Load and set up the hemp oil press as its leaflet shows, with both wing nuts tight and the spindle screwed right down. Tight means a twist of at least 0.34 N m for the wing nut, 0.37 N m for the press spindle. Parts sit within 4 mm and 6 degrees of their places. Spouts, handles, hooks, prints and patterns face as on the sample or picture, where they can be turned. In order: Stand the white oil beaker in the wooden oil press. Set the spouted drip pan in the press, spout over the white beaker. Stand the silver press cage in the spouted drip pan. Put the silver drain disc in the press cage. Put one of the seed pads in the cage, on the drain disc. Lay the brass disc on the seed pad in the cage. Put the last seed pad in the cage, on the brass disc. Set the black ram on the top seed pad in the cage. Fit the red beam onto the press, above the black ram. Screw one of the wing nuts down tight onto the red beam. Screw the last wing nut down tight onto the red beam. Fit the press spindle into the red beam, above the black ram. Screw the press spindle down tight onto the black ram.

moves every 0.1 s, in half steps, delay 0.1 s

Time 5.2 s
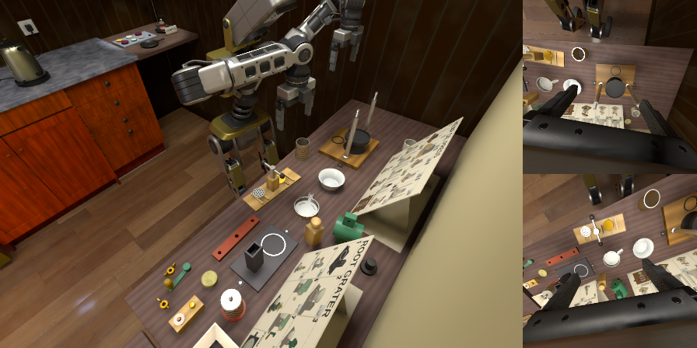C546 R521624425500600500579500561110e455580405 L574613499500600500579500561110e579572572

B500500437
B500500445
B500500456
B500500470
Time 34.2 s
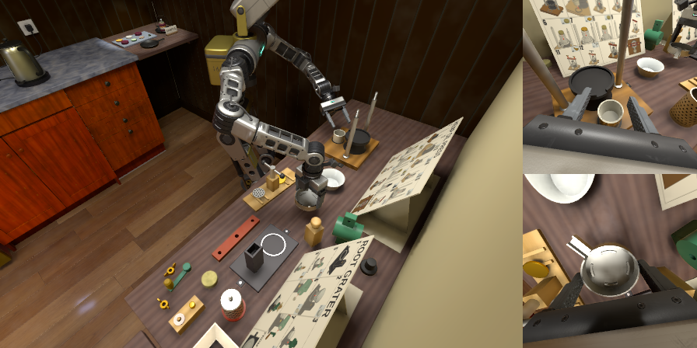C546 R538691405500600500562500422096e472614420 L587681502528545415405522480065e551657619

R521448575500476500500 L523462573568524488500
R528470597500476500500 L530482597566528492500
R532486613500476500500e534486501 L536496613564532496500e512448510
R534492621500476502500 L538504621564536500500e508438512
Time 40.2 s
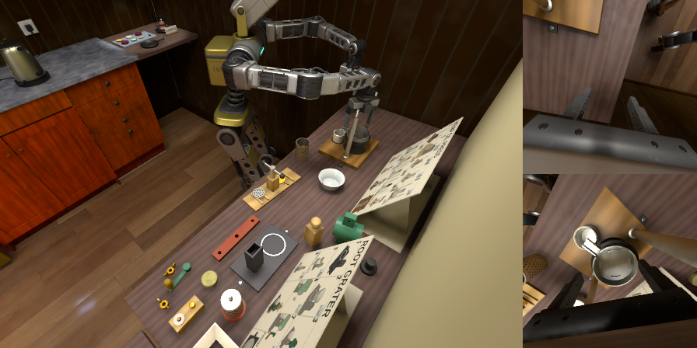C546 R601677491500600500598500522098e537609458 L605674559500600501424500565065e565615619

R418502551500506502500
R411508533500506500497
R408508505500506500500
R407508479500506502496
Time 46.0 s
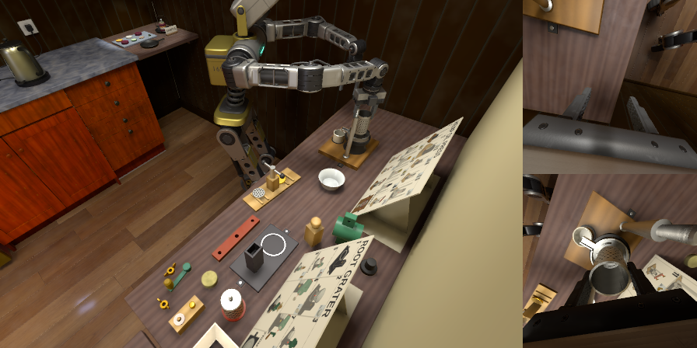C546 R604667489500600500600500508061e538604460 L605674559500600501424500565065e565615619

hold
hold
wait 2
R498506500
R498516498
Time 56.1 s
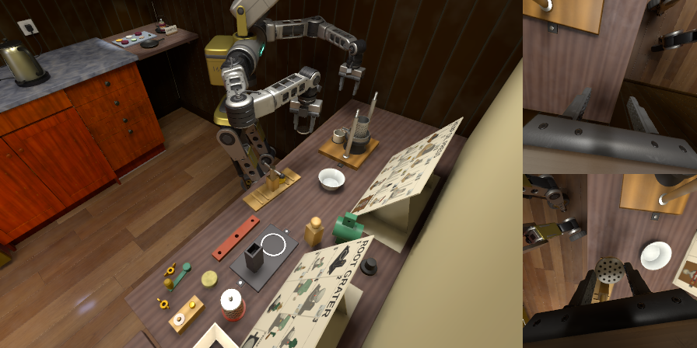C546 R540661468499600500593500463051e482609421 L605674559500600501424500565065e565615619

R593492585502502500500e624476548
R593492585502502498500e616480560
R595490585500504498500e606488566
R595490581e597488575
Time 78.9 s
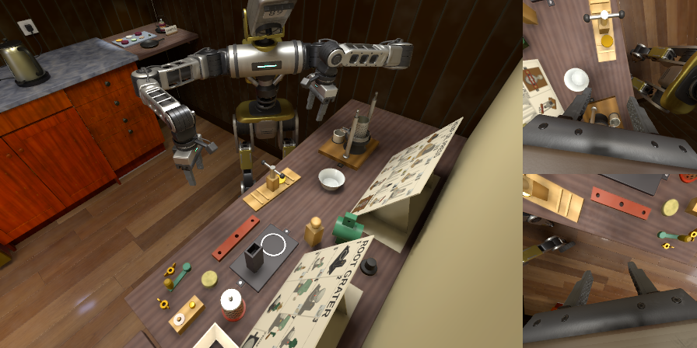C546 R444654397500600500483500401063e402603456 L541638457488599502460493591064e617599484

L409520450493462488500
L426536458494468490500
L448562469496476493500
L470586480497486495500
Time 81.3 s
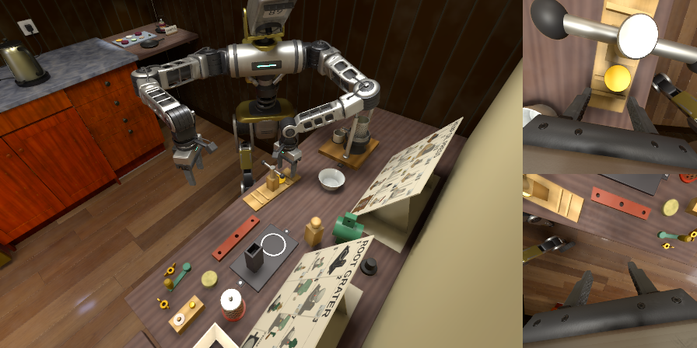C546 R444653397500600500483500401063e402602456 L519700444499600494434503575064e587621458

L473514483499500504500
L475516486499500504500
L480516489
L489516495
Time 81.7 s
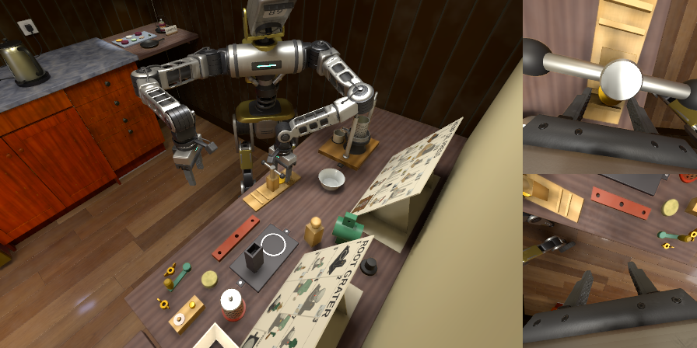C546 R444653397500600500483500401063e402602456 L514703441497600494433502575064e583624457

L496514499
L498510500
L500506498
hold
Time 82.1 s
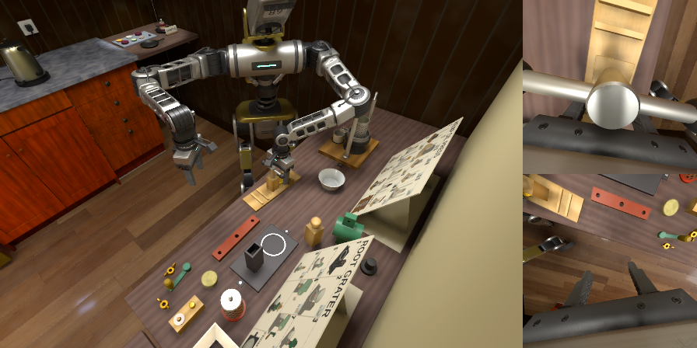C546 R444653397500600500483500401063e402602456 L512706441496600494433502575064e581626456

L500502500
L500500500500500502482
L500500500
hold
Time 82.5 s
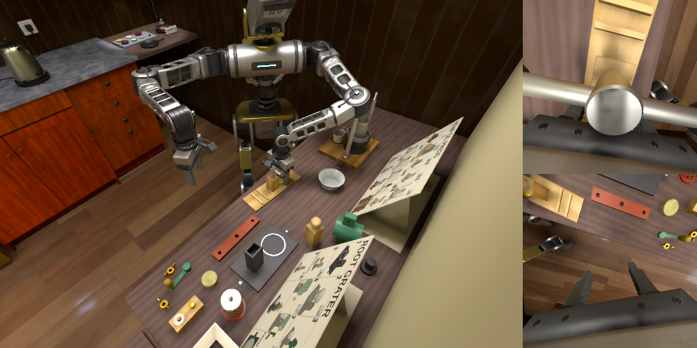C546 R444653397500600500483500401063e402602456 L512706440496600494434502575051e581626456

hold
L500500502500500500493
L500500500500500500504
L500500500
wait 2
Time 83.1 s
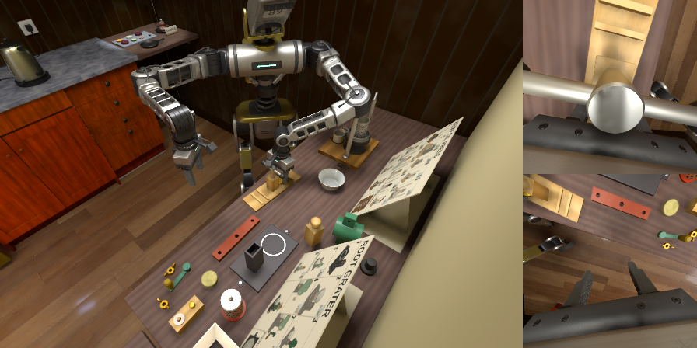C546 R444653397500600500483500401063e402602456 L512706440496600494434502575051e581626457

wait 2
L500480500
L500456500e503466495
L500428498e507452496
L500406500
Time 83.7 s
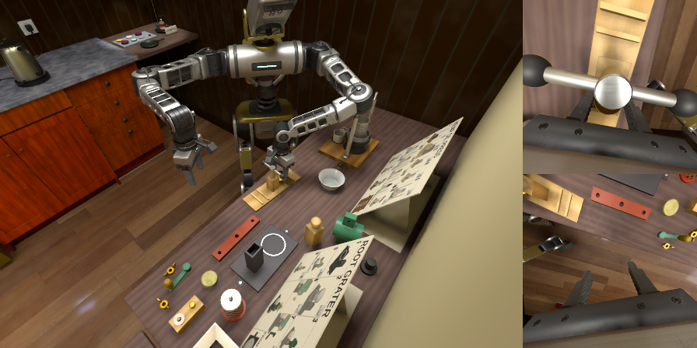C546 R444653397500600500483500401063e402603456 L512702440495600494434502575051e582623456

L498388500
L500380500
L506380501
L513388505
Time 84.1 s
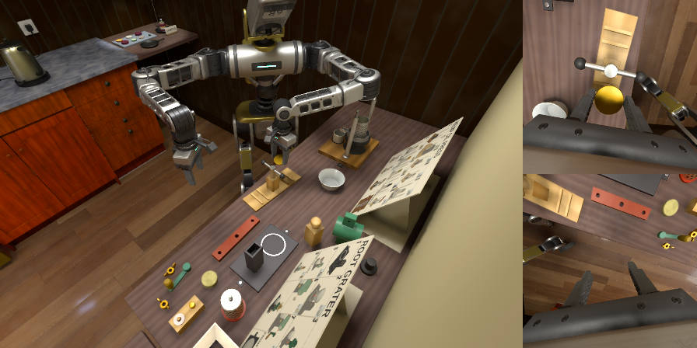C546 R444653397500600500483500401063e402603456 L512675440495600493434502575051e585610457

L533406518500504502500
L555426529499508506500
L577448539498510508500
L595462549498512508500
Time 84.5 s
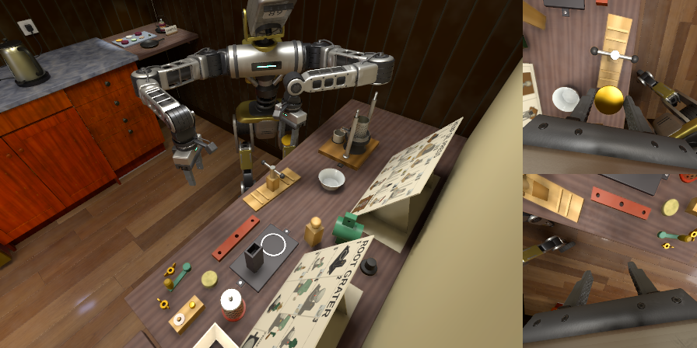C546 R444653397500600500483500401063e402603456 L522656445492599493437501577051e594600463

L602470555498514508500e606502599
L604472556498514508500e600508616
L604472556498514508500e590520630
L604470554496514507500e577526644
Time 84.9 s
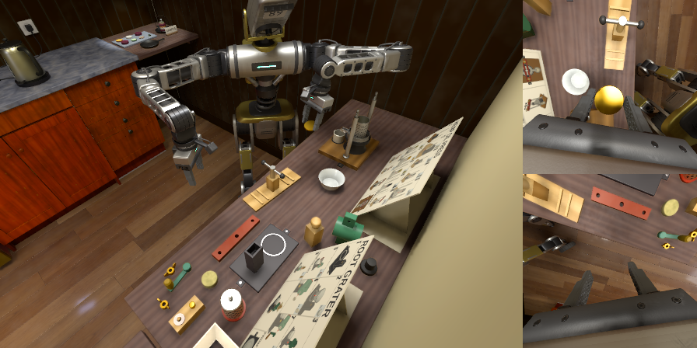C546 R444653397500600500483500401063e402603456 L544649457485599492445499583051e617601484

L606470556496514507500
L606472556496514507500
L606472554496514509500
L604470556496514509500
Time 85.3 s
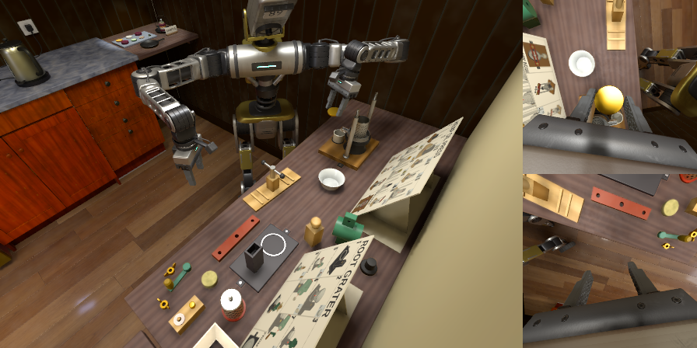C546 R444653397500600500483500401063e402603456 L567642470478597490454499589051e630608518

L604472556496512507500
L601478553496512507500e478544600
L588498546497512505500
L570526535497508505500
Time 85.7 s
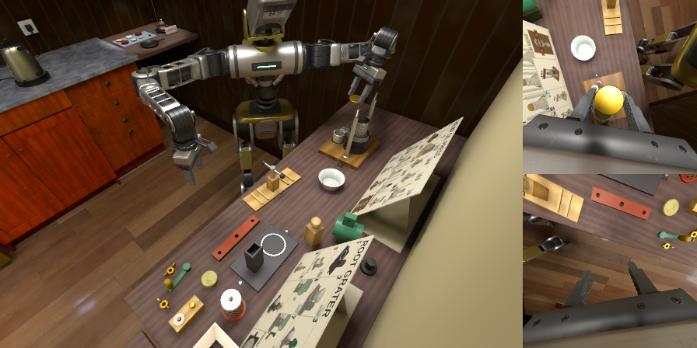C546 R444653397500600500483500401063e402603456 L589637482470595488463500593051e628618546

L546560521499504504500
L524584512500502500500
L509584504e481512537
L504572501e487510521
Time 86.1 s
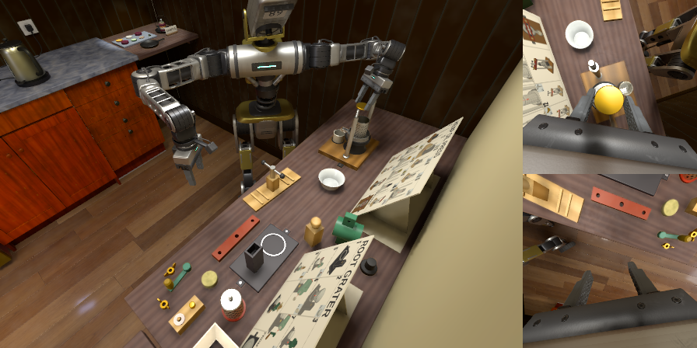C546 R444653397500600500483500401063e402603456 L597649486468594489466500594051e622622559

L502548500500500500500
L502526500
L500512500
L500504500
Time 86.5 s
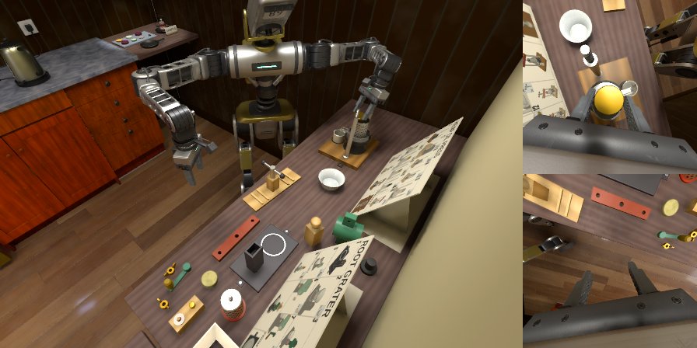C546 R444653397500600500483500401063e402603456 L598661486468594489466500594051e620624563

hold
hold
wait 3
L509504504
L517510508
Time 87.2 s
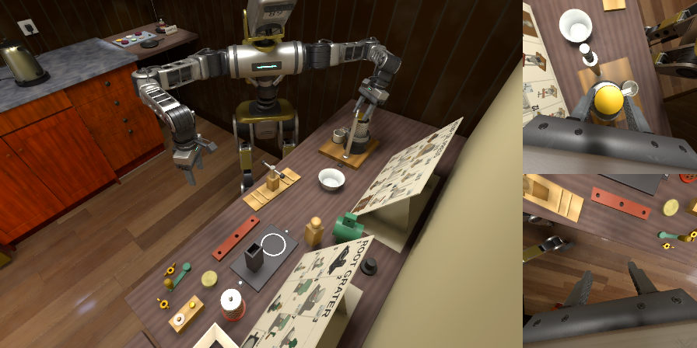C546 R444653397500600500483500401063e402603456 L598661486468594489466500594051e620623563

L519514509
L515512508
L509510504
L504506501
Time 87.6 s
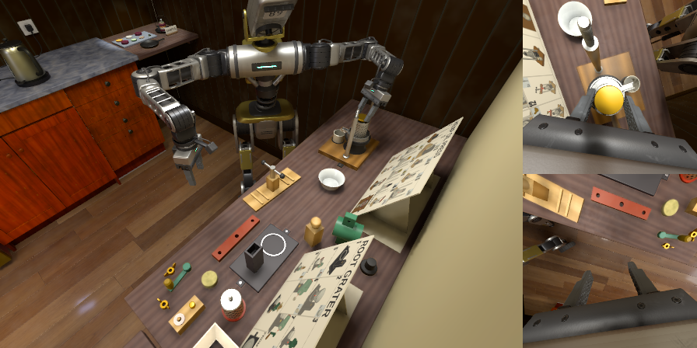C546 R444653397500600500483500401063e402603456 L602664488468594489466500594051e619624565

L502506500
L500506500
hold
L500502500
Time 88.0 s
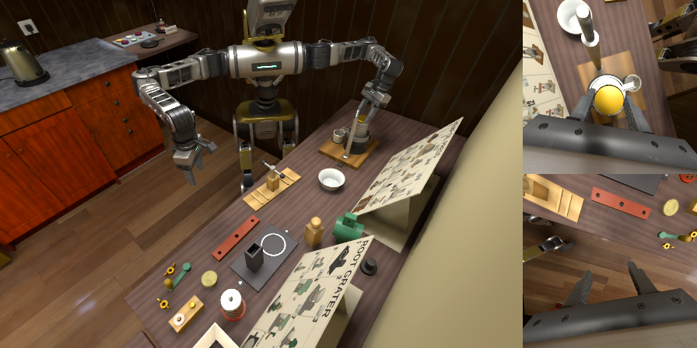C546 R444653397500600500483500401063e402603456 L602666488468594489466500594051e618624566

hold
hold
hold
L500500500500500500512
hold
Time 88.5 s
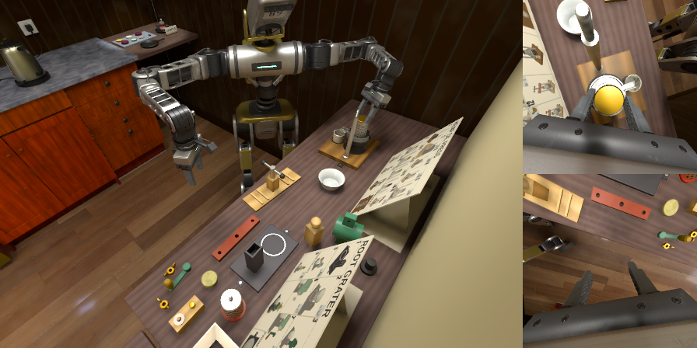C546 R444653397500600500483500401063e402603456 L602666488468594489466500594051e618624566

hold
hold
hold
hold
L500470500502494499500e503502497
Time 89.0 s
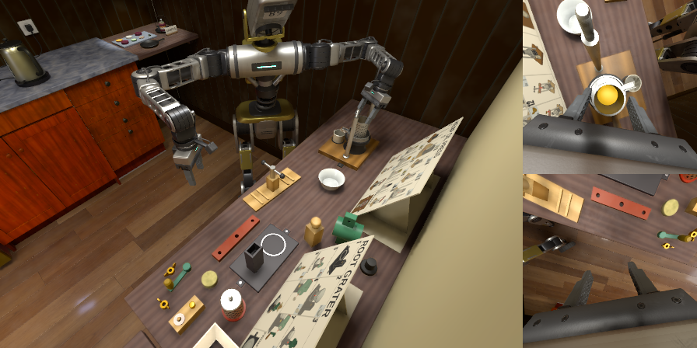C546 R444653397500600500483500401063e402603456 L602666488468594489466500594063e618624566

L500440500502486499500e505504489
L496426493503480497500e512498482
L487424487505476497500e520490468
L470442472505474497500
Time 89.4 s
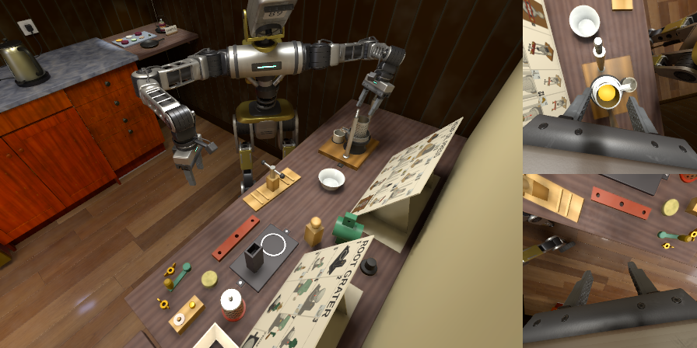C546 R444654397500600500483500401063e402603456 L602653487472595487455499590063e620624564

L453468456505472497503
L436500440505472497500
L424520429505470497500
L419530425503470497500
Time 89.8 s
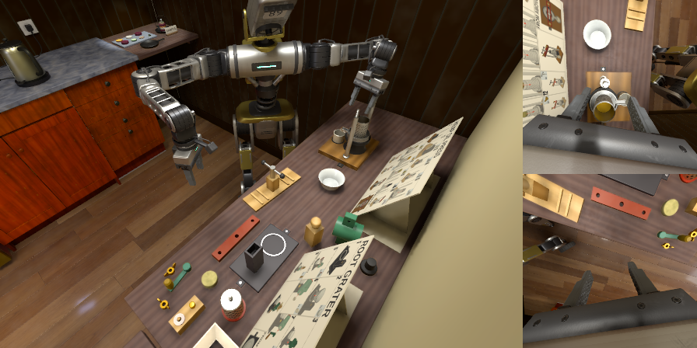C546 R444653397500600500483500401063e402603456 L590648476477596485437497578066e626618551

L417532425500472498500
L417532425500472498500
L417532425500470498503
L418532423500470498500e483478362
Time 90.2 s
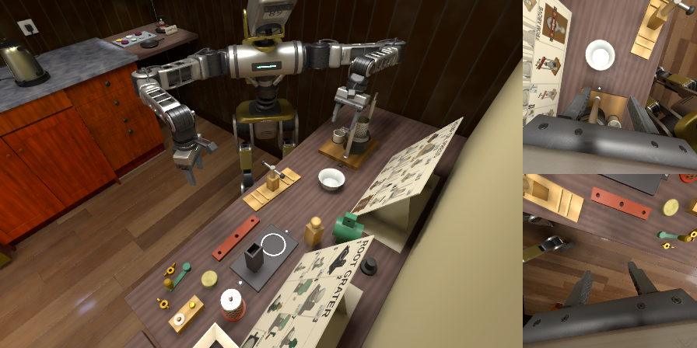C546 R444653397500600500483500401063e402603456 L572655460483597483422498562067e631612525

L419530425500472498500
L428526431499474498500
L440524442498478500500
L458516459498484500500
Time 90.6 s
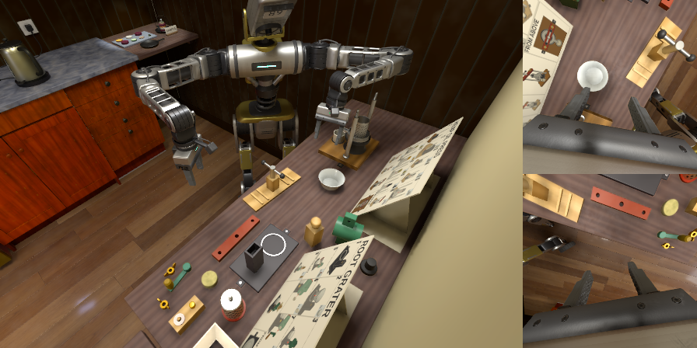C546 R444653397500600500483500401063e402603456 L555661444488597480411499545069e624608495

L477510476500490500500
L490506489
hold
L500500500
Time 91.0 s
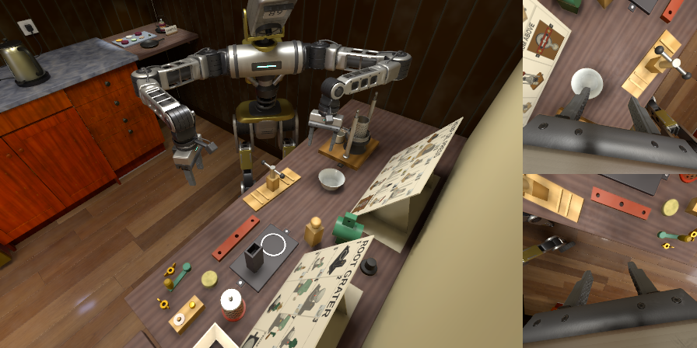C546 R444653397500600500483500401063e402603456 L550663440490597480408499539069e619608486

hold
hold
B500500495
B500500485
B500500474
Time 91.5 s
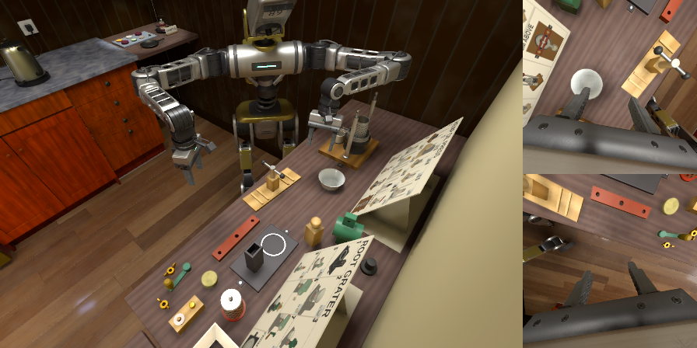C546 R442653398500600500482500402063e402603457 L549663439489597479409498541069e619608485

L498500500 B500500464
R498500502 L498500500 B500500455
R498500502 B500500446
B500500439
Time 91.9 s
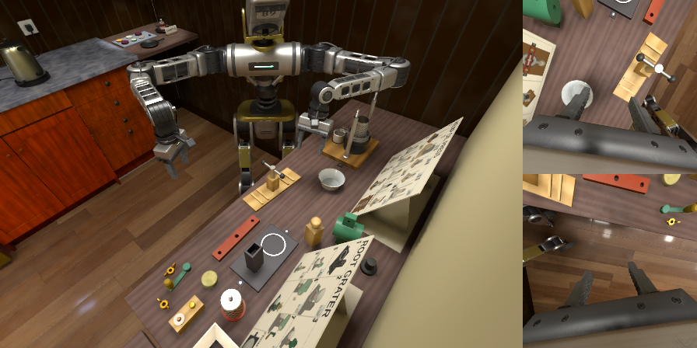C546 R429653404500600500472500404063e394603467 L539663435487597481413498550069e613608473

R498500500 L498500500 B500500433
B500500428
B500500425
B500500423
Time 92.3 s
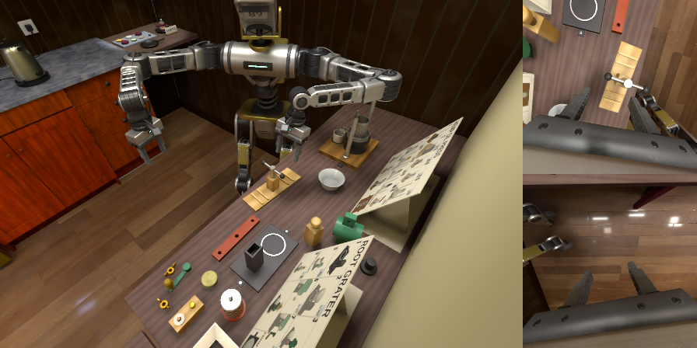C546 R404653421500600500453500412063e383603491 L518663429484597484425498566069e598608451

B500500423
B500500424
B500500427
B500500431
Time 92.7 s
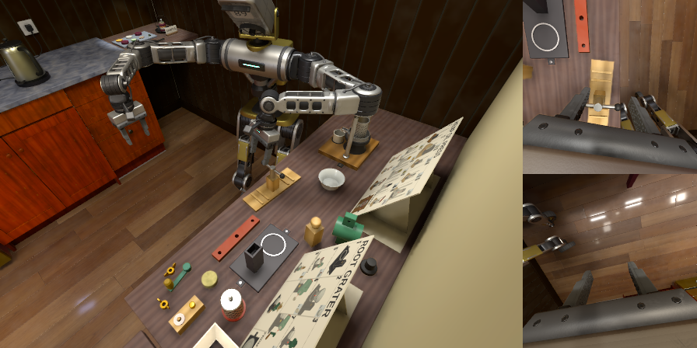C546 R377653451500600500431500427063e376603520 L490663428480597489445498584069e576608430

B500500436
B500500443
B500500451
B500500460
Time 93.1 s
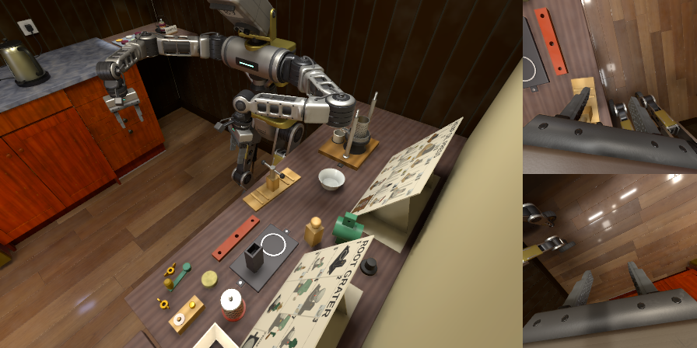C546 R365653473500600500420500440063e376603545 L472663431478597492460499592069e554608417

R502500499 L502500499 B500500470
B500500480
R500500497 B500500490
R500500497 L502500499 B503500498
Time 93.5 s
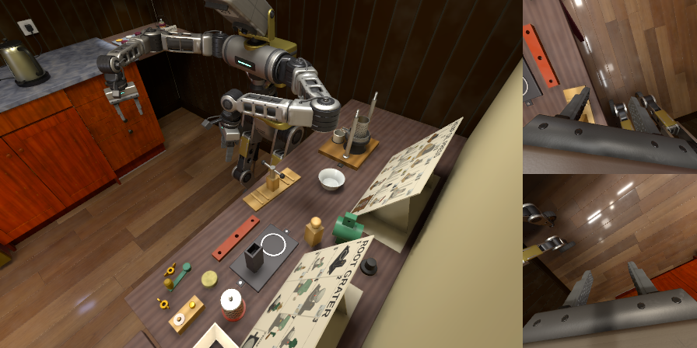C546 R360653487500600500414500449063e378603557 L462663434478597494470499595069e542608412

B510500501
B518500501
B527500500
B535500500
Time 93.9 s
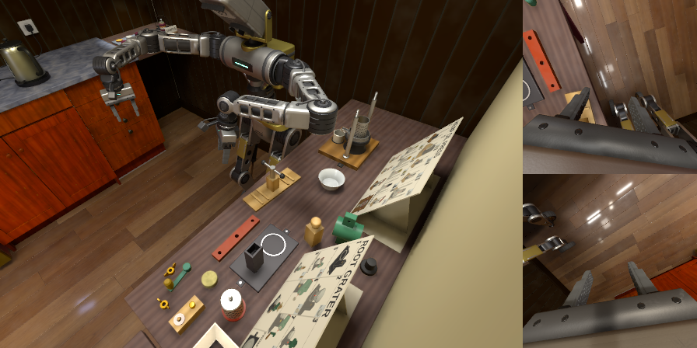C546 R356653483500600500414500449063e375603554 L458663430477597494470499595069e539608409

B543500500
B549500500
B555500500
B559500500
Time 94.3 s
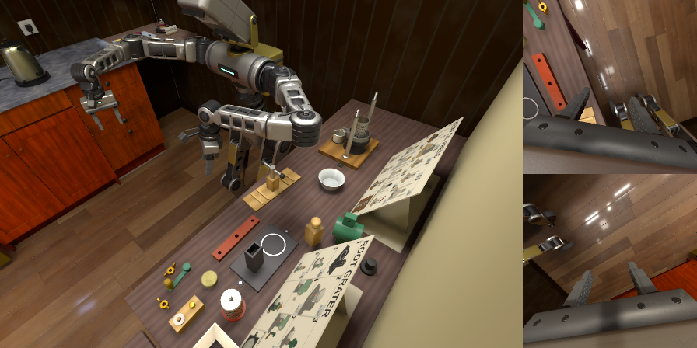C546 R342653469500600500414500449063e362603541 L444663416477597494470499595069e526608396

B563500500
L500500500 B566500500
B568500500
B568500501
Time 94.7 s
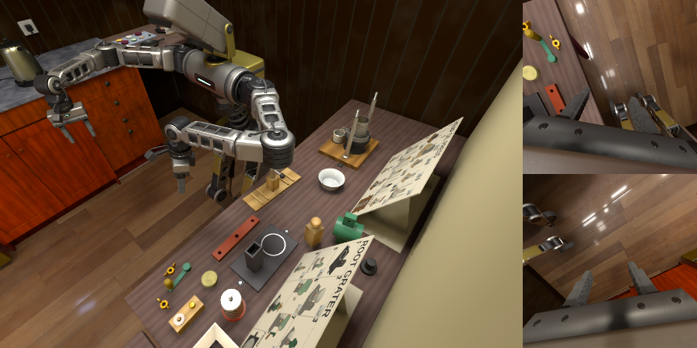C546 R322653448500600500414500449063e343603521 L424663396477597494470499595069e507608376

B567500501
B566500500
B563500500
B559500500
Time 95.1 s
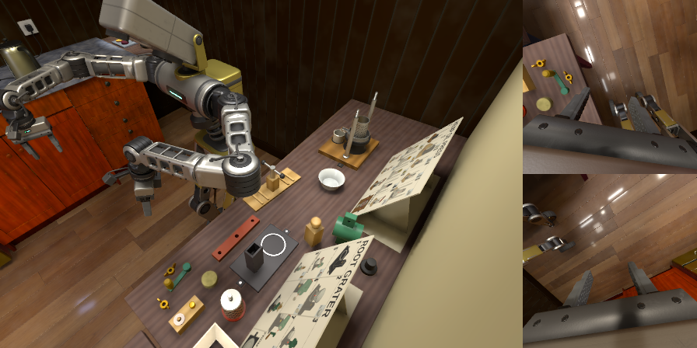C546 R301653426500600500414500449063e322603499 L404663374478597494470498595069e486608354

B555500500
B549500500
B542500500
B535500500
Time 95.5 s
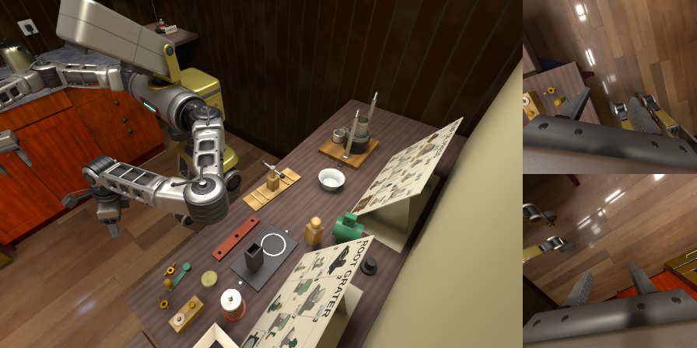C546 R285654409500600500414500448063e304603481 L387663357478597495470498595069e469608336

B527500500
B518500501
B510500501
B503500502
